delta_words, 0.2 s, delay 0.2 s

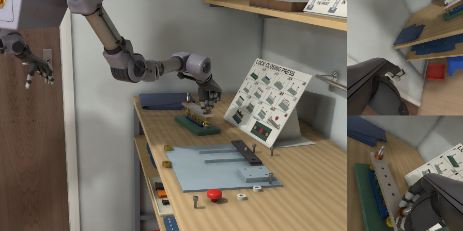R 134 490 1854, 1 100 2, 46 -3 89, 17, tips 15 31 124, 22 62 125, 5 64 125, -12 43 56, -28 40 50. L -543 415 1944, 0 100 0, -61 0 -79, 96, tips 15 12 123, 26 -105 124, 5 -106 125, -16 -106 122, -40 -102 103. Base. Camera 589, 0 27 96, 100 -1 0

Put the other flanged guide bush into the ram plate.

R down 1 tipaway 0 open 2t500499500i500502500m500501500r500500500l500500500 L right 0t500500500 B500500500
